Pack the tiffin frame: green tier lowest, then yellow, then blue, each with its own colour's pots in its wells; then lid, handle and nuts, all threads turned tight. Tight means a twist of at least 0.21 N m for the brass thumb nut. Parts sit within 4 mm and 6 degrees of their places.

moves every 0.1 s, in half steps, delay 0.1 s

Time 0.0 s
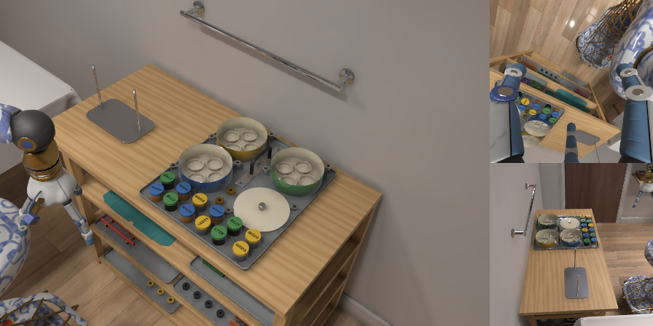C545 R413704408500600499420500560142t500418647i571541647m429541647e334623406

hold
R499506506t500506500i495497500m505497500
R495516518t500512500i490494500m510494500
R491534536t500511500i490494500m510494500
R486554557t500509499i491495499m509495499
R482568568t500506500i491495500m509495500
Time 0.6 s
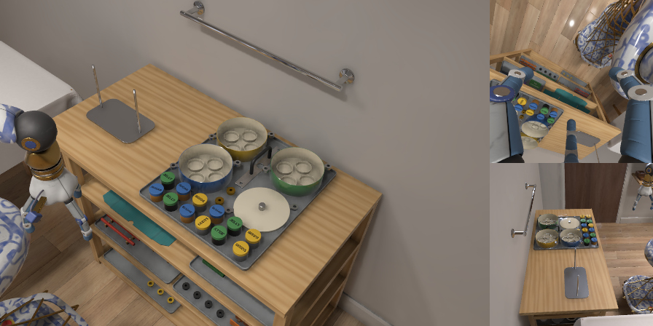C545 R411712415500600499420500560121t500431647i559534647m441534647e334623407

R479572573t500505500i490495500m510495500
R481572574t500506500i490494500m510494500
R481572574503502499500t500507500i490494500m510494500
R480574576t500508500i490494500m510494500
R480574576t500508500i490494500m510494500
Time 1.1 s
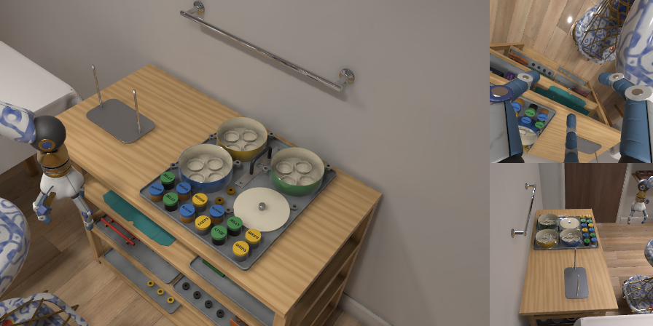C545 R405732435499600499421500561093t500441647i545526647m455526647e342622414

R480574576t500508500i490494500m510494500
R480572576t500508500i490494500m510494500
R481572574t500509500i490494500m510494500
R480570571501502498500t500510500i495497500m505497500
R485558558t500512500i496498500m504498500
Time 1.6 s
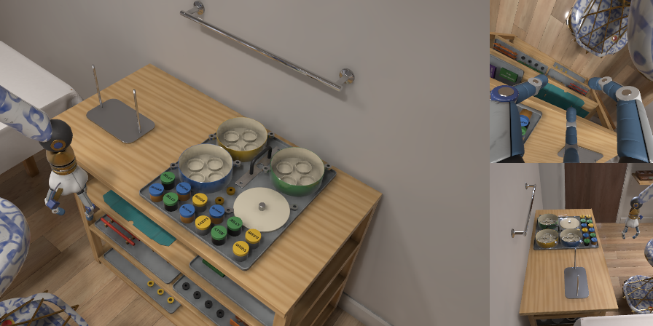C545 R400751455500600499421500561062t500454647i531518647m469518647e355625431

R491538541t500512500
R494520522t500503499i493496498m507496498
R497508510t500510497i484491494m516491494
Rt500503499i498499499m502499499
Rt500502501i505503502m495503502
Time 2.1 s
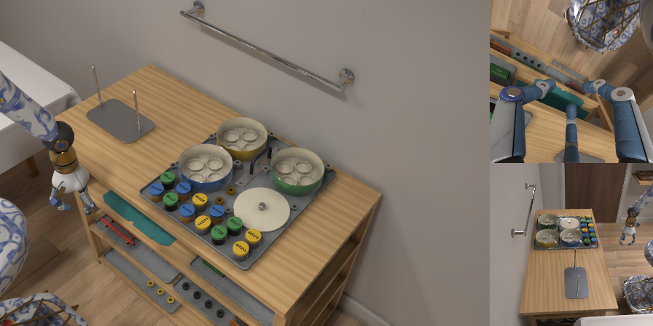C545 R398757460500600499421500562036t500468645i520512643m480512643e359627437

Ri509505503m491505503
B502498500
B505491499
B510483499
B516474499
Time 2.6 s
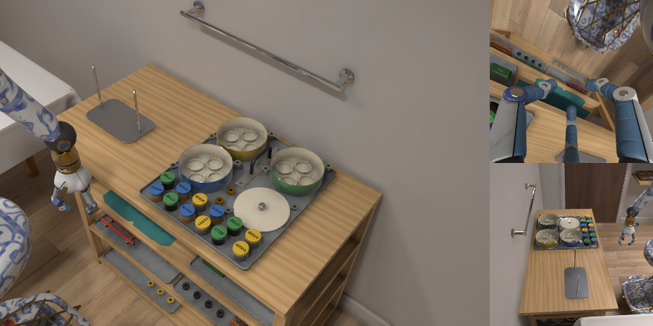C545 R402757460500600500421500562051t500466647i529517646m471517646e363627437

B521467498
B526460497
B529453497
B532448497
B534445497
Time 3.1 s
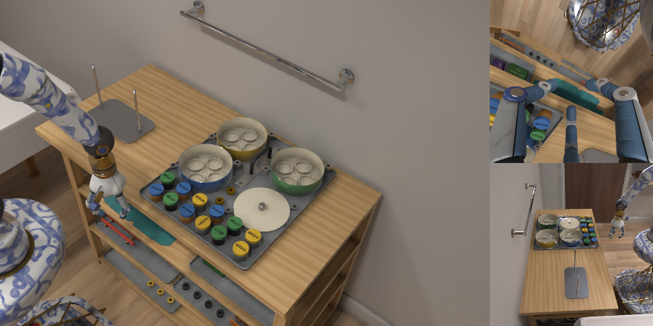C545 R429757456500600500422500563051t500466647i529517646m471517646e390627434

B536442497
B537441497
B537442497
B535444497
B533446497
